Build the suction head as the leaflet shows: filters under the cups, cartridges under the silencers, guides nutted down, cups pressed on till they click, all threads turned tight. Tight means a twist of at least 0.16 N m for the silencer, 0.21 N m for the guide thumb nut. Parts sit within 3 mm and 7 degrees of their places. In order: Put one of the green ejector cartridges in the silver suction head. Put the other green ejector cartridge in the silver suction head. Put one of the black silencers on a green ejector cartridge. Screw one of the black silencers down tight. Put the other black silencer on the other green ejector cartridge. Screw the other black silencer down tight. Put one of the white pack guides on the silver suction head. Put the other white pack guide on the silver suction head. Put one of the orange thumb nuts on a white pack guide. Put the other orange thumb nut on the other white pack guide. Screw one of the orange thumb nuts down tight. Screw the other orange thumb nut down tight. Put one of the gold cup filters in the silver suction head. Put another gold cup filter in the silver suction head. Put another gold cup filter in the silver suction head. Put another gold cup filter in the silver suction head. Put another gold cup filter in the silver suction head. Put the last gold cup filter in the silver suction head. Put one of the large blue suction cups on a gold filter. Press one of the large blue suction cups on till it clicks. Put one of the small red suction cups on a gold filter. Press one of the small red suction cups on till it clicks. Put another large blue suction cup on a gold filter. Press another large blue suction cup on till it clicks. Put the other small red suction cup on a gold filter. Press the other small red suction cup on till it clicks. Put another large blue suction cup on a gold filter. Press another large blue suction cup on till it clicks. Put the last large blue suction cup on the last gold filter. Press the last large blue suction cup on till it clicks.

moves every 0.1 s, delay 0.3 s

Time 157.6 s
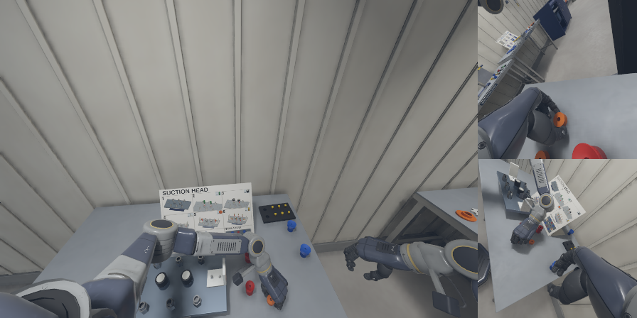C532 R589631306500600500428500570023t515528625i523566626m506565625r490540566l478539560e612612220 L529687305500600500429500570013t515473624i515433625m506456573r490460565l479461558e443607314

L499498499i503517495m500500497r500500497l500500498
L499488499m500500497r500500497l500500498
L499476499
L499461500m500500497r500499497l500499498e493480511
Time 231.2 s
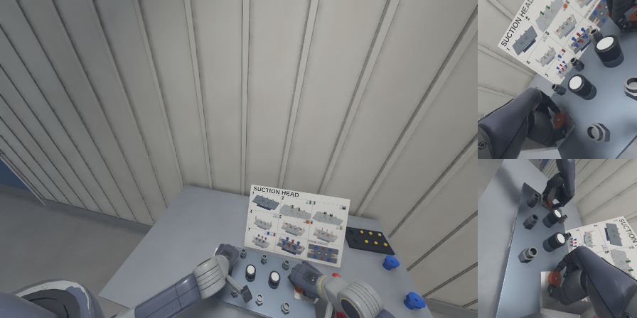C532 R553668307513598512430500572012t515528624i515566625m506544573r490540565l479539558e604621217 L490668323485598508453500411012t515472624i515434625m506457573r490460565l479461558e415629262

R498499499500513500500m500500497r500500497l500500498 L499499499500513500500i508541478m500500497l500500498
R498499499500517500500m500500497r500500497l500500498 L499499499500516500500m500500497r500500497l500500498e483488508
R498499499500518500500 L499499499500518500500
R498499500500518500500t510540481m500500497r500501497l500501498e481512496 L499499499500519500500m500500497r500499497l500499498
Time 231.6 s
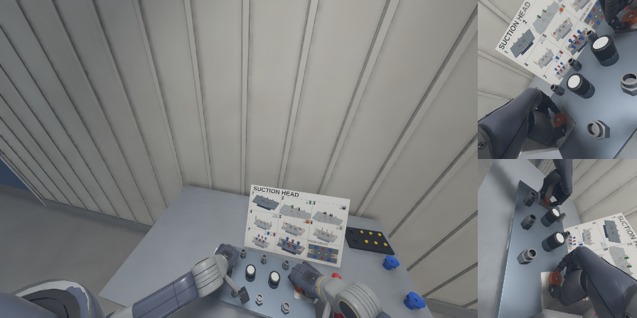C532 R553668307514598511438500578011t513529624i516566625m506544569r490540561l479539555e600623215 L490668323485598510444500417011t517471624i515434625m507456569r490460561l479460555e411627264

R498499500500517500500e488507500 L500500499500517500500
R499499500501511500500t514540480m500500497l500501498 L500500499500510499500t497462481m500500497l500499498
Rt515541480i506462480r500501499l500501499 L501499499500504499500i509542477m500499498r500499499
hold
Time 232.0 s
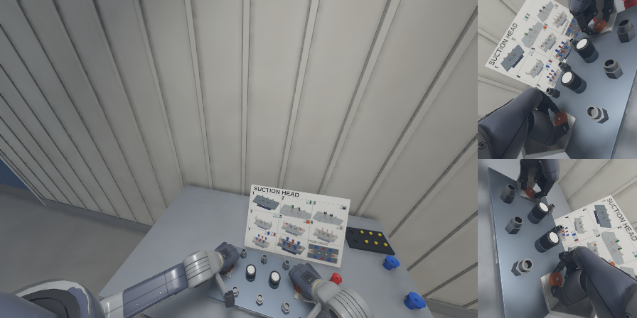C532 R552668307515599507458500591011t508528623i517564625m507544566r490540558l479540553e594628213 L490668323487598513426499432010t522470623i515434625m507456566r490460558l479459553e406621268

Rt516541479m500501499r499501499l500501499 Lt494462481m500499499r499499499
R500498499499502499500t517542479r499501499 L501499499500502500500
R499498499499508499500e499503506 L501499499500508500500
R499499500500515500500e496505507 L500499499500515499500t493462481r500498499
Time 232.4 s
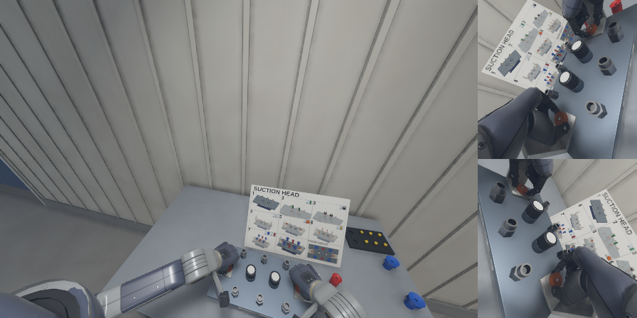C532 R552668307516599507464499593011t507528623i517564625m507544564r490541557l478541551e593628213 L490668324489598513423500437010t523470623i515434625m507455563r490458557l478459551e403618270

R499499499500518500500t517542479r500501500e491507507 L500500499500518499500
R498499499500518500500e489508508 L501500498500518500500
R499499500500518500500 L501500498500518500500
R499499500500517500500t519542478i506463480 L501499499500517499500t491462481i508543476
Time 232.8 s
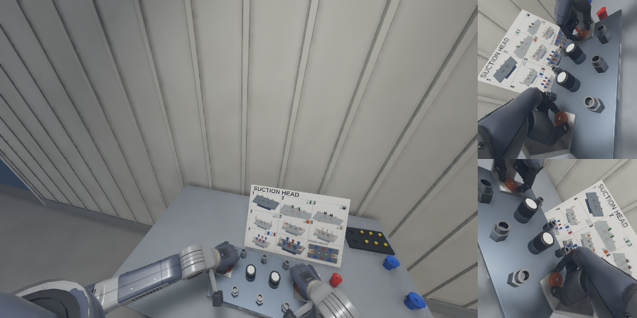C532 R552668308517598504481499598012t509528623i517564625m507545563r490542556l478542551e591630215 L490667324491599515412500452011t523470623i515434625m507455563r490457556l478459551e398611276

R499499499500511500500 L501499499500511499500
hold
Rt520543478i506463481
hold
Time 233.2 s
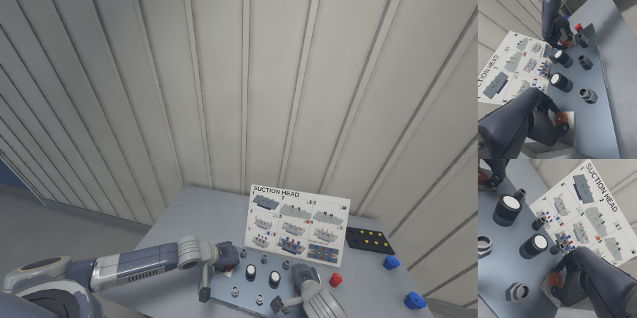C532 R552668308517599501502499600012t508528623i517564624m507545563r490543556l478542551e586633216 L490667324495599516404500471011t523470623i515434625m507455563r490457556l478459551e395600285

Rt521543477 L500499499500500500500t489462481
hold
hold
hold
L500499499500500500500t488462481i508544475
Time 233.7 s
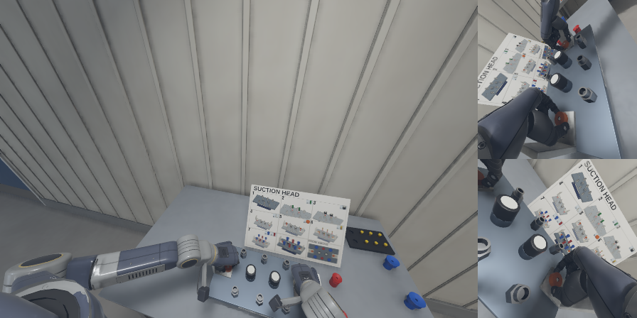C532 R552668308517599501502499600012t508528623i517564625m507545563r490543556l478542551e586633216 L489667324495599516404499471011t523470623i515434625m507455563r490457556l478459551e395600285

hold
hold
hold
Lt491463482i508543476
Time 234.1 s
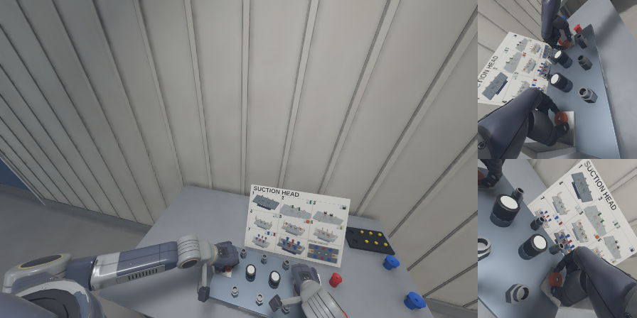C532 R552668308517599501502499600012t509528624i517564625m507545563r490543556l478542551e586633216 L489667324494599516405499470011t522470623i515434625m507455563r490457556l478459551e395600285

L500500499501503500500t495482494i504523492
L501500499501504500500t500501500i500499500
Lt499501500i500498500
Lt498502500i500497500
Lt498503500i500496500
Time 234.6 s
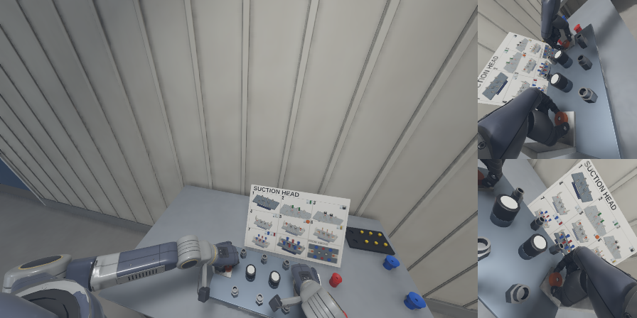C532 R552668308517599501502499600012t509528624i517564625m507545563r490543556l478542551e586633217 L490667324494598517404499471012t524471624i515434625m507455563r490457556l478459551e395600285

L500499499t496506500i500495500m500501503r500502502l500501502
L500493499t493506500i500497500m500501507r500501504l501503503
L499485499t494504501m500502507r500502507l501502505
L499475499t496501501m500500506
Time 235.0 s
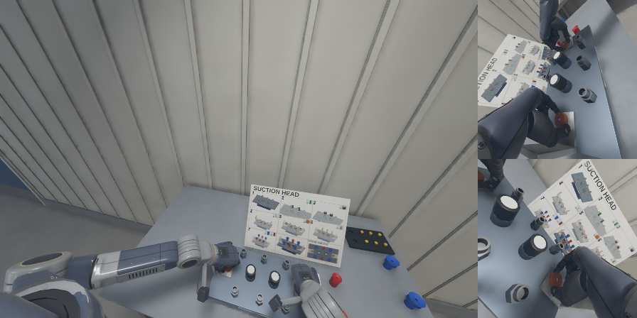C532 R552668308517599501502499600012t509528624i517564625m507545563r490543556l478542551e586633216 L490667324495598517404499473019t522476624i515429625m507455564r490457556l478459552e395599286

L500468499m499500504r500500503l500500502
L500473498t499499500m499499503r500500502l500500502
L499482498m500500502r500500502
L499491499l500500502
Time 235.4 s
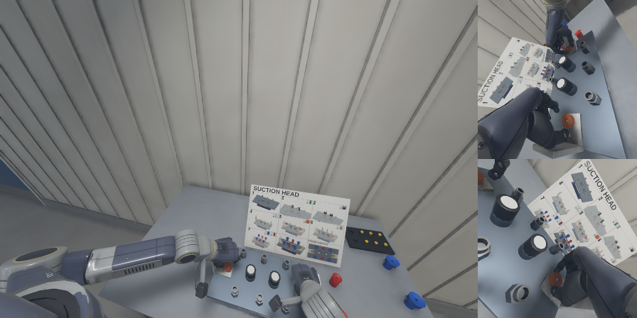C532 R552668308517599501502499600012t509528624i517564625m507545563r490543556l478542551e586633216 L490659324495598517404500473023t516480625i515427625m507457571r490459563l479461556e394596287

Lm500500501r500500502
L500499499r500501501
Lr500501501l501500501
hold
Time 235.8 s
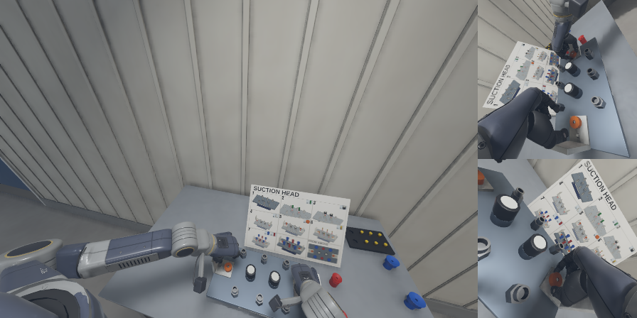C532 R552668308517599501502499600012t509528624i517564625m507545563r490543556l478542551e586633216 L490652324495598516404500473022t515479624i515427625m506457574r490459566l478461559e393592288

hold
hold
L500499500
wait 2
L499500499
hold
Le500506496
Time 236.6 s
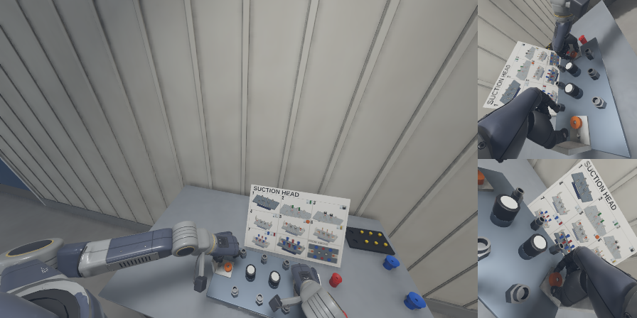C532 R552668308517599501502499600012t509528624i517564625m507545563r490543556l478542551e586633216 L490652324495598516404499473022t515479624i515427625m506457574r490460566l479461560e393592289

Le502520487
Le505531480
Le508534479
Le511533479
Le514532478
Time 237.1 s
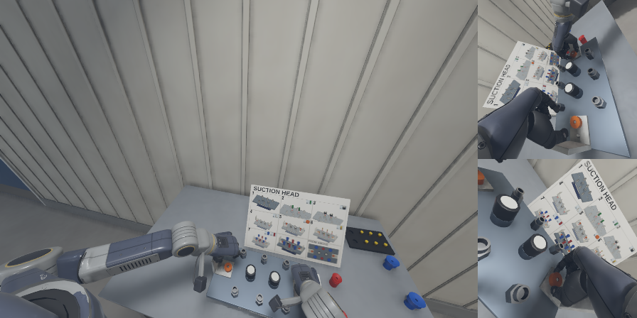C532 R552668308517599501502499600012t509528624i517564625m507545563r490543556l478542551e586633216 L490652324495599516404500473022t515479624i515427625m506457574r490460566l479461560e394600284

Le517531478
Le519530479
Le521528480
Le516520486
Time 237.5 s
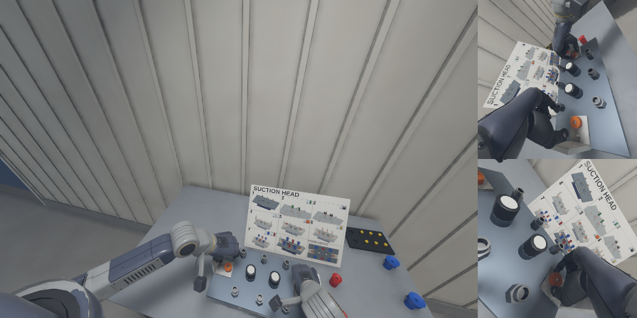C532 R552668308517599501502499600012t509528624i517564625m507545563r490543556l478542551e586633216 L490652324495599516404500473022t515479624i515427625m506457574r490460566l479461560e400614274

hold
hold
Rt519541480i505465482 L499488499499500499500
Rt510519495i501484495 L497476500498500499500
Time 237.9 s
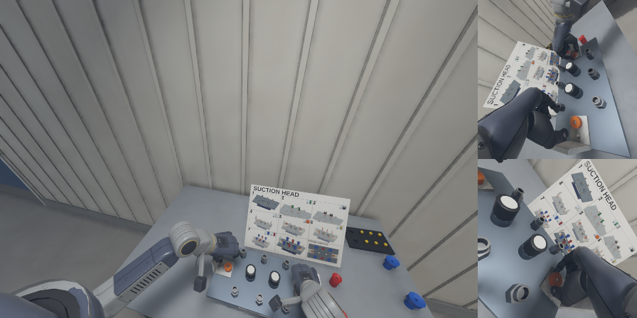C532 R552668308517599501502499600012t509528624i517564625m507545563r490543556l478542551e585633217 L490652324495598517404500473022t515479624i515427625m506457574r490460566l479461560e406622268

Rt500499500i500501500 L487468505496500499500
Rt500498500i499502500 L476463511495500499500
R499499499t501497500i500503500 L465469517495500499500
R500498499t502497500i500503500 L458480520494500498500
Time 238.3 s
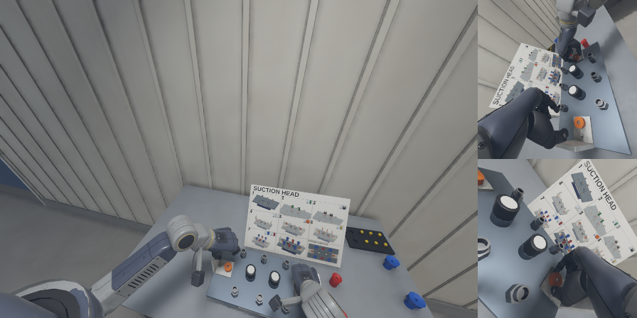C532 R552668308517599501502499600013t507527624i517565625m507545563r490543556l478542551e585633217 L487643325496599513404500473022t515479624i515427625m506457574r490460566l479461560e405619272

R500493499t504493500i500507500m500499504r500498502l500499501 L454487522494500498500
R500486499t505496500i499505500m500500506r500499504l501498505 L455489522495500499500
R500476499i499502500m500500506l500499504 L463491518496500499500
R500468499t503501500m500500506r500499506l500499503 L474494512497500499500
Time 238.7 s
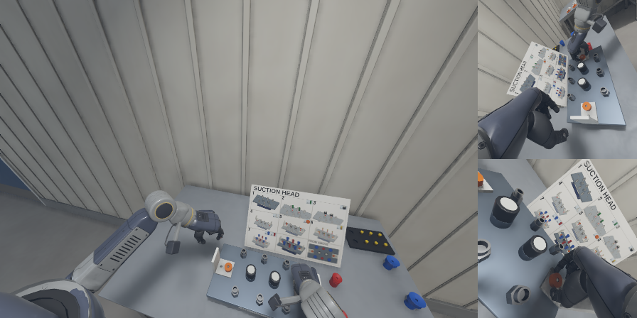C532 R552667308517599500503499600019t509523624i517569625m507545563r490543556l478542551e585633217 L473634332499600506404500473022t515479624i515427625m506457574r490460566l479461560e400614274

R501473498i499499501m500499505l500500502 L487497506
R501482498r500499505e479507504
R501491498i499500500m500500502r500500502l501500502e484505502
Rt501501501r500500502e493502501
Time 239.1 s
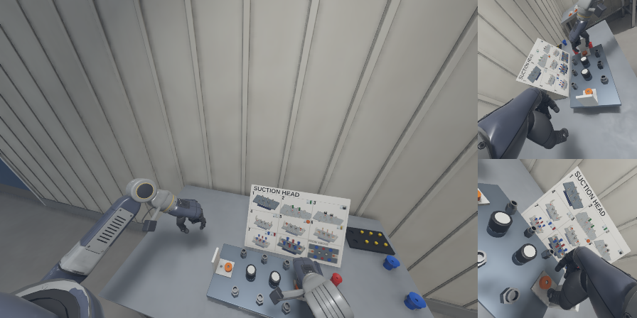C532 R552655308517599500503499600023t514520624i516572625m507544572r490540563l478540556e579636219 L458630339501600500404501473022t515479624i515427625m506457574r490460566l479461560e396609274

Rl500500502
Rl500500502
hold
hold
R501499498l501499501
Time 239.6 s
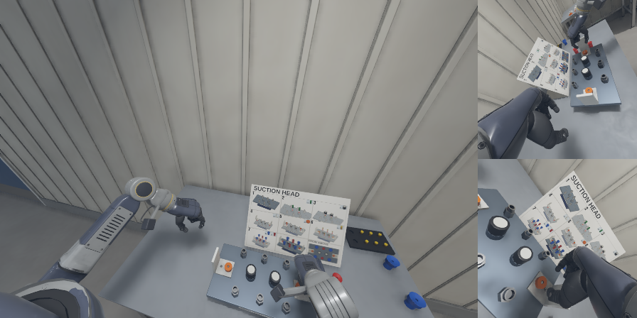C532 R552652308517599500503499600022t515521625i515572625m507544574r490540566l478540559e575637219 L458630339500600500404500473022t515479624i515427625m506457574r490460566l479461560e396609274

hold
hold
R501500499
hold
hold
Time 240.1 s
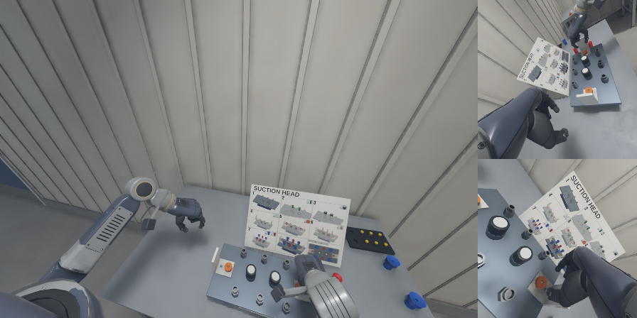C532 R552652307517599500503499600022t515521625i515572625m507544574r490540566l479539560e575637219 L458630339500600500404500473022t515479624i515427625m506457574r490460566l479461560e396609274

B502497504
B508489516
B516478533
L505500500 B523468548
B529461559
B533457564
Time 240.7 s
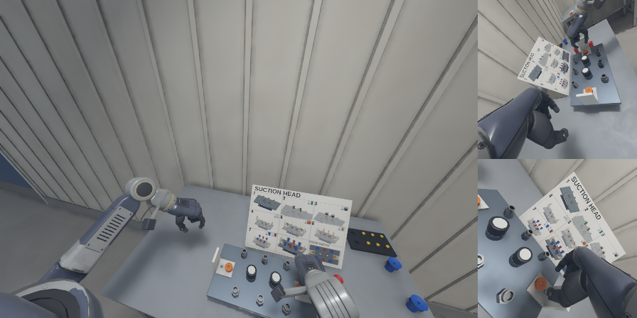C532 R553652308518598500503499600022t515521625i515572625m507544574r490540566l479539560e579637222 L459630340501600501404501473022t515479624i515427625m506457574r490460566l479461560e399609275

B533457564
B529461559
B524468549
L496499498500500500500 B517477535
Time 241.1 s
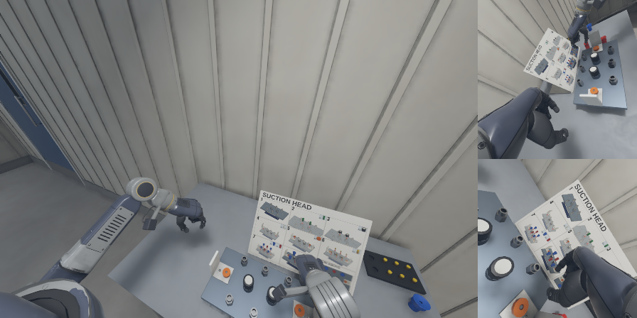C532 R552652308517599500503499600022t515521625i515572625m507544574r490540566l479539560e577637223 L459630339500600501404500473022t515479624i515427625m506457574r490460566l479461560e397609274

B509488519
hold
hold
hold
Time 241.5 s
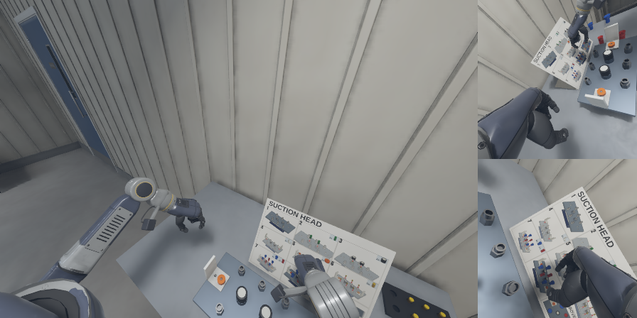C532 R551652307517599500503500600022t515521625i515572625m507544574r490540566l479539560e574637219 L458630339500600500404500473022t515479624i515427625m506457574r490460566l479461560e394608273

hold
hold
hold
hold
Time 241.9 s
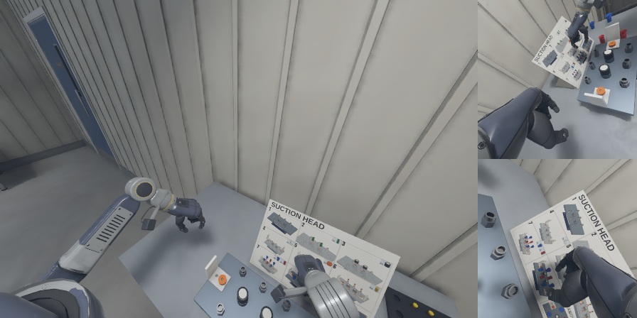C532 R553652308517598500503499600022t515521625i515572625m507544574r490540566l479539560e576637220 L459630339500600500404500473022t515479624i515427625m506457574r490460566l479461560e397608275

hold
R501499498t500502500
R510496496t501505499i501496500
R521491493t501516496i502485497m500500498r500500498l500501498
